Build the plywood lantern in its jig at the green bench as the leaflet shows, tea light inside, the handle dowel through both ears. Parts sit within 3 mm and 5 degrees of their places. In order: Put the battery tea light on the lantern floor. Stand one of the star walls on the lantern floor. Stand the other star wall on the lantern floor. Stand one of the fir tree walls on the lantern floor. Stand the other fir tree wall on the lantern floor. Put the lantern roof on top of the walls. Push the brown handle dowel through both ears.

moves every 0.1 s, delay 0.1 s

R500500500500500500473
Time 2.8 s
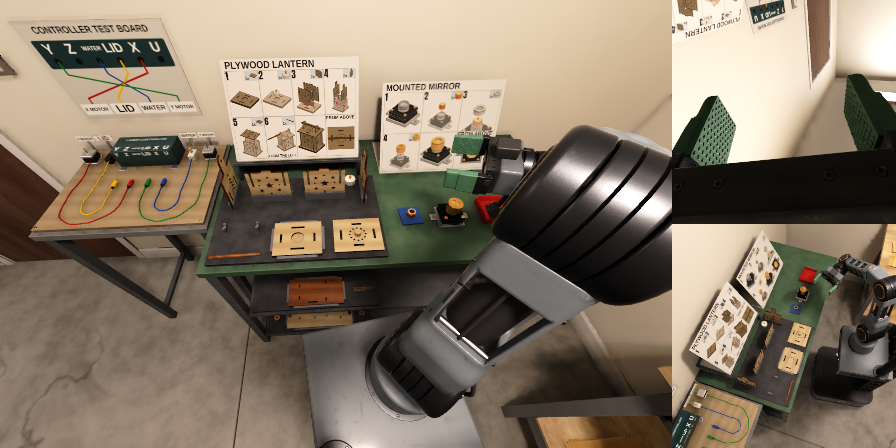C554 R556587350409515540460503408094e546540279

R497502503499499498500
R494504507498499496500
R487508516497498492500
R480513525495496486500
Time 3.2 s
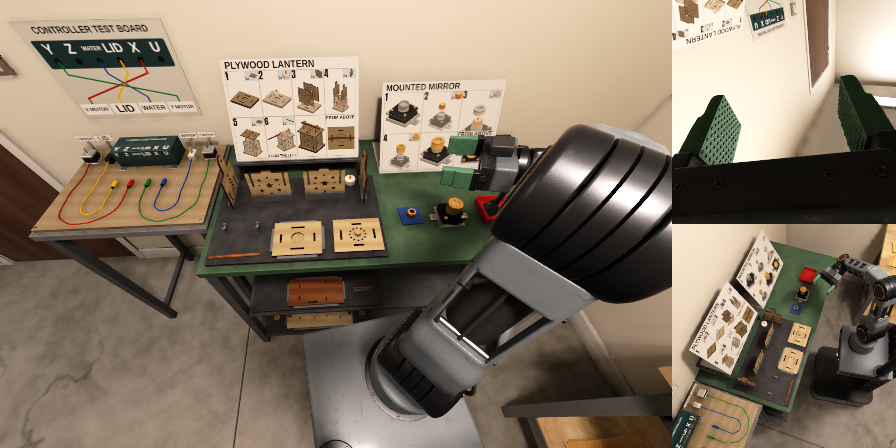C554 R553588354410522537462503407075e546540280

R474517532493495482500
R471519536493495479500
R470519538493494478500
R470519538493494478500
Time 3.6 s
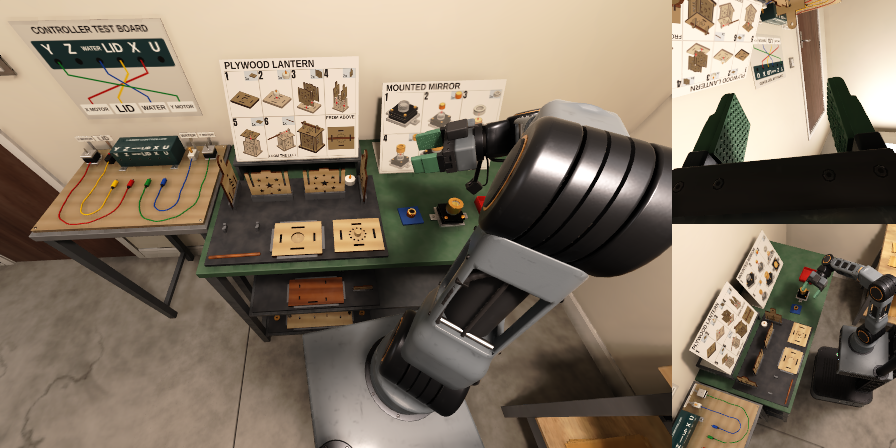C554 R541596369418551525471502404067e544541286

R471520539494494477500
R471519538495495477500
R471519539496495477500
R471518539496495478500
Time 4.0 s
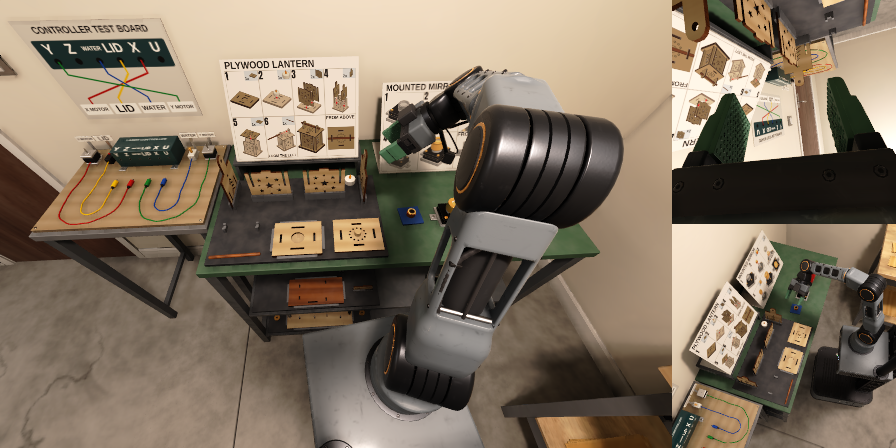C554 R529605385438577513481501402067e542545299

R471518540496494477500
R471519540497494476500
R472519540498494477500
R472518540499495477500
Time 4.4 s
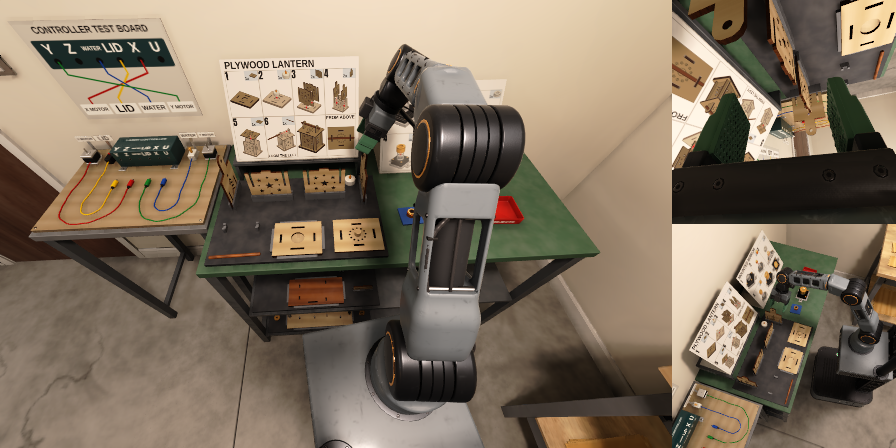C554 R517613403467594503490500400067e534555317

R475520537499495478500
R478524533499495479500
R484529526500496481500
R489532520501496484500
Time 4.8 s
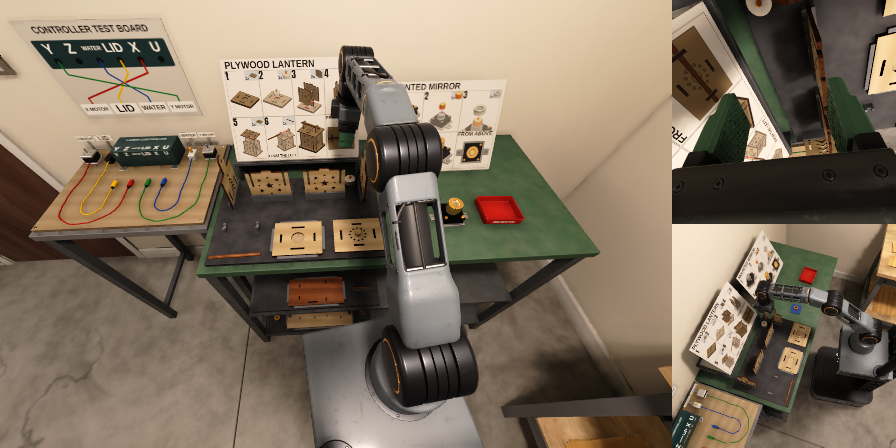C554 R507623416497600500498500400067e523574333

R493535514501496486500
R497538510501497488500
R500535505501498491500
R502530502500498494500
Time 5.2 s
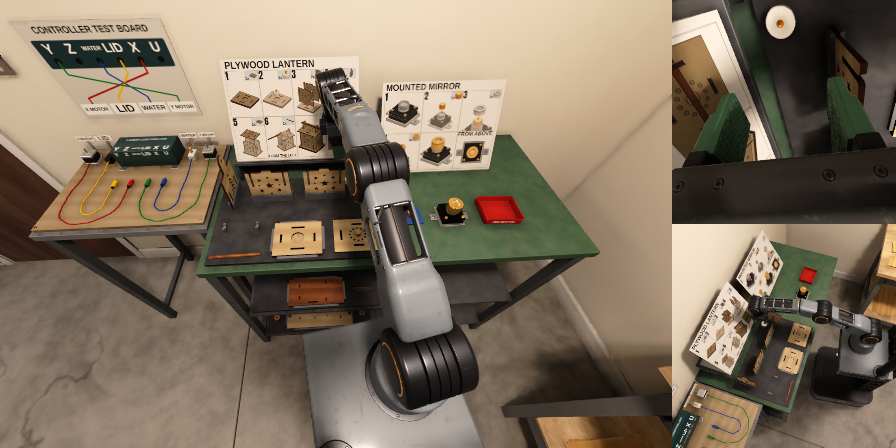C554 R506638421515599501503501400067e518585338

R502522500500499496500
R501515500500499497500
R500507500
hold
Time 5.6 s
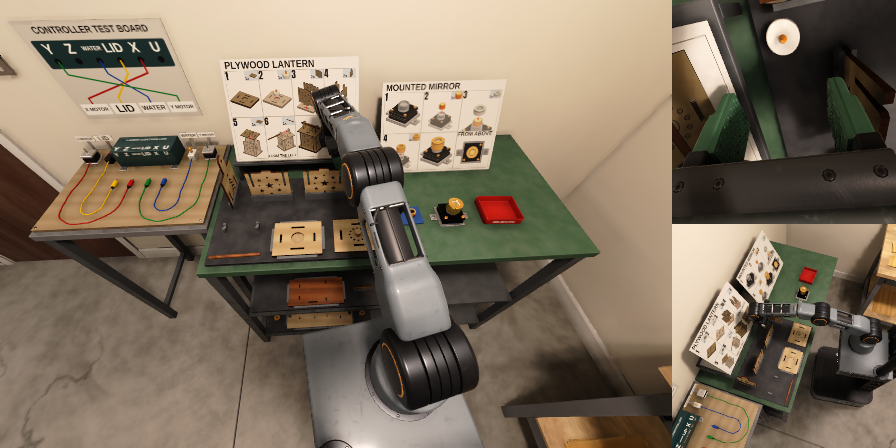C554 R506645421519598501504500400067e517587339

hold
hold
R501501500500500500496
R503505500
R507510499
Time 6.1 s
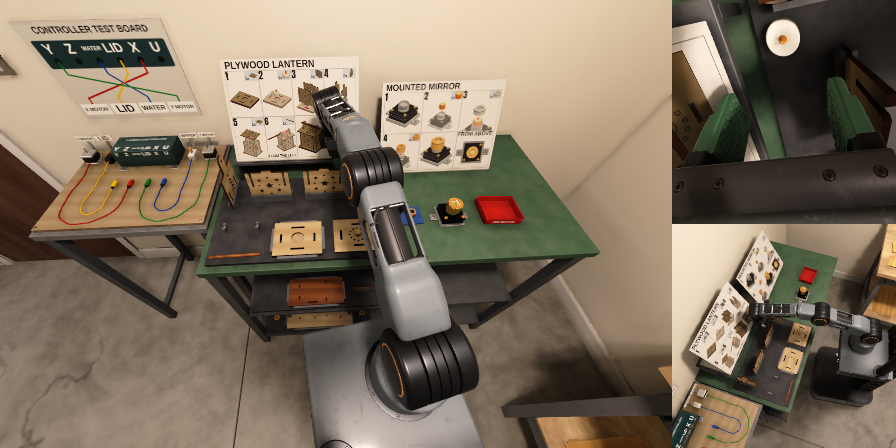C554 R507646421519598501504500400063e517587339

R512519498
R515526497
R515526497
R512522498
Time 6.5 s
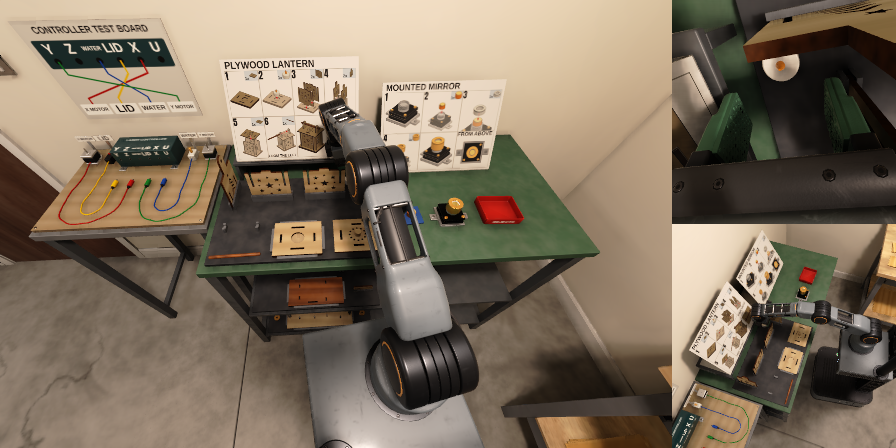C554 R512656420519598501504500400063e520586339

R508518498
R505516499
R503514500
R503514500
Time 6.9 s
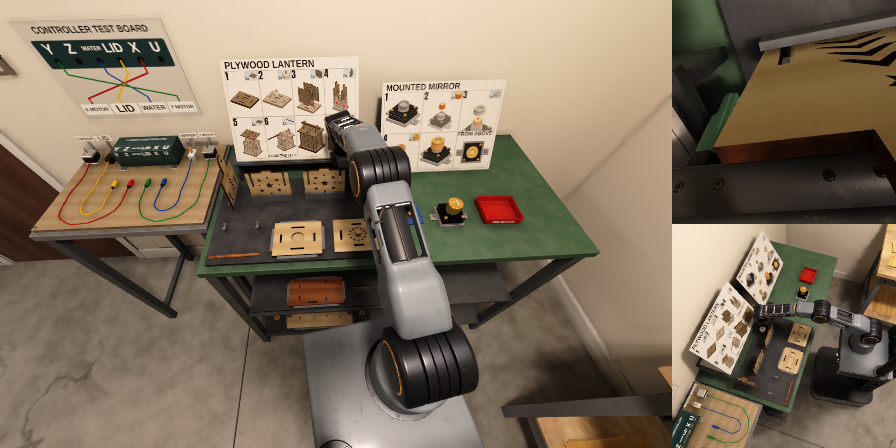C554 R515663420519598501504500400063e521588340

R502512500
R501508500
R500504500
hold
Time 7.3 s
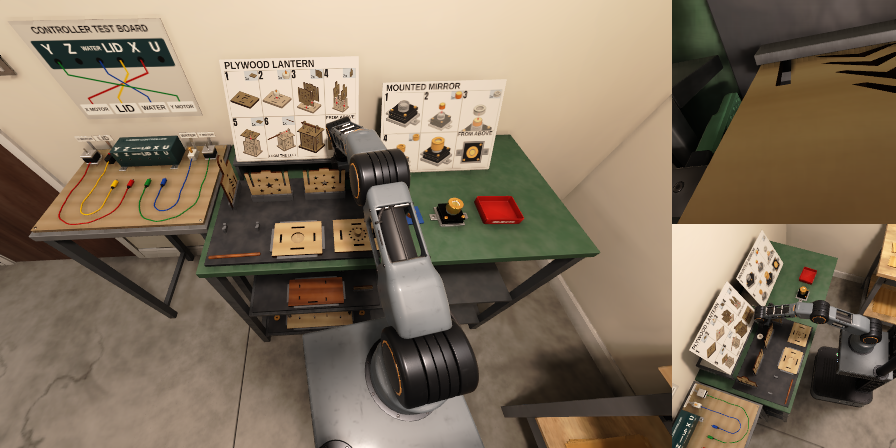C554 R515667420519598501504500400063e521589341

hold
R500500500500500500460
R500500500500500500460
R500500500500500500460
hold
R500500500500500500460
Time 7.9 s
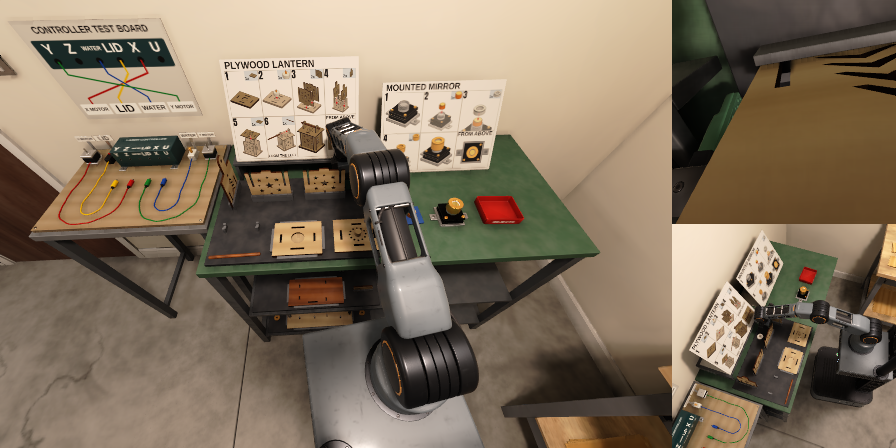C554 R515667419519598501504500400051e521589341

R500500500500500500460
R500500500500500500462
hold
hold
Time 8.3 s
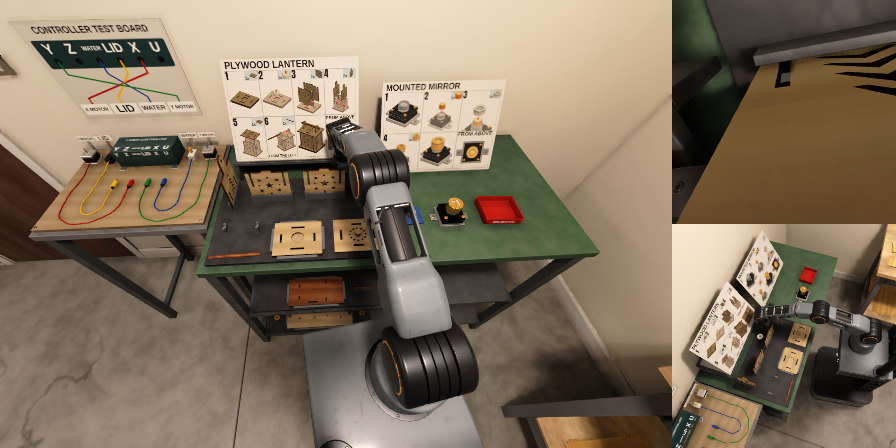C554 R515667419519598501504500400020e521589341

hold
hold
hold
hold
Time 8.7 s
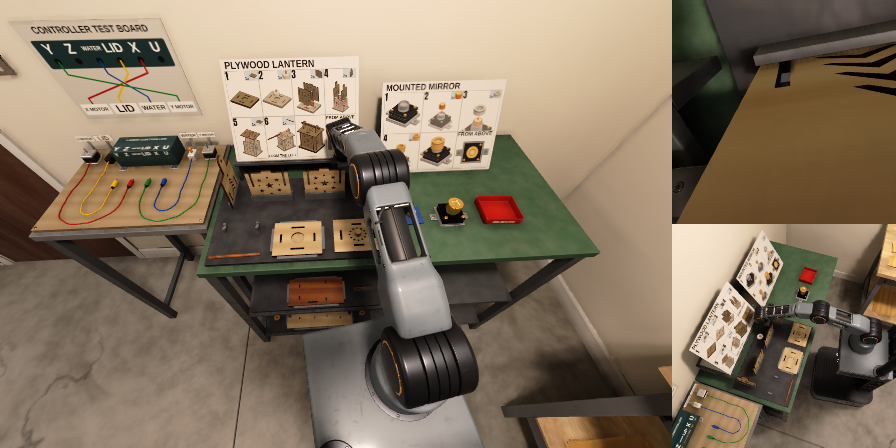C554 R515667419519598501504500400000e521589341

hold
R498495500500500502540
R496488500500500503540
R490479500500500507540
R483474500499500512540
